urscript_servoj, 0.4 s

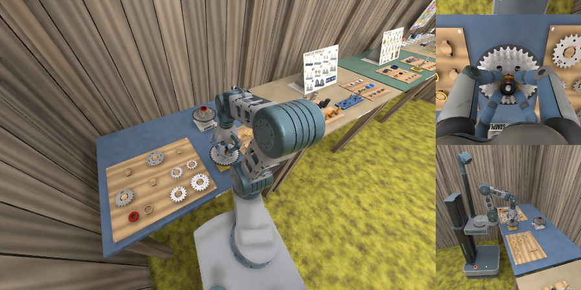R joints 14 -17 -18 138 0 60 -54, 438 -27 103, 0 0 -100, 54 84 0, 38, tips 0 -29 157, 28 0 157, 0 28 156, -29 0 157. Torso joints 551. Base. Camera 14 140 673, 62 -19 -76, -30 -95 0
servoj([0.2427, -0.3009, -0.3174, 2.4113, 0.0007, 1.0516, -0.9419])
rq_move(195)
set_thumb([0.000, -0.029, 0.157])
set_index([0.028, 0.000, 0.157])
set_middle([0.000, 0.028, 0.156])
set_ring([-0.029, 0.000, 0.157])
set_torso([0.551])
set_base([0.000, 0.000, 0.0000])

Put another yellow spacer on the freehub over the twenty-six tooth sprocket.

servoj([0.2426, -0.3010, -0.3137, 2.4178, 0.0008, 1.0396, -0.9419])
rq_move(219)
set_thumb([0.000, -0.027, 0.157])
set_index([0.026, 0.001, 0.156])
set_middle([0.000, 0.026, 0.156])
set_ring([-0.025, 0.001, 0.156])
set_base([0.000, 0.000, -0.0001])
